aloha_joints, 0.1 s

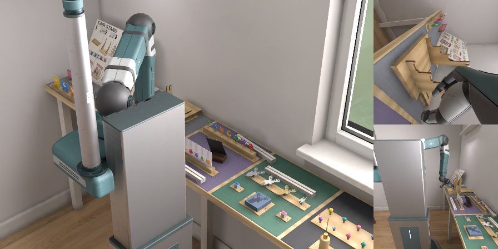R joints 54 65 121 -65 -55, 338 -423 936, -11 -70 -71, 97 -23 8, 23, tips 15 18 124, 16 68 125, 6 43 73. Torso joints 850. Base. Camera -1258 880 2245, 63 -56 -54, -67 -74 -1
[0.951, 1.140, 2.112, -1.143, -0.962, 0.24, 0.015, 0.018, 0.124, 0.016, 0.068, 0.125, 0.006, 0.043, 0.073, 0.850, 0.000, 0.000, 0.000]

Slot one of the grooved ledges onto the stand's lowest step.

[0.952, 1.139, 2.113, -1.143, -0.962, 0.12, 0.016, 0.025, 0.124, 0.016, 0.067, 0.125, 0.006, 0.043, 0.073, 0.850, 0.000, 0.000, 0.000]
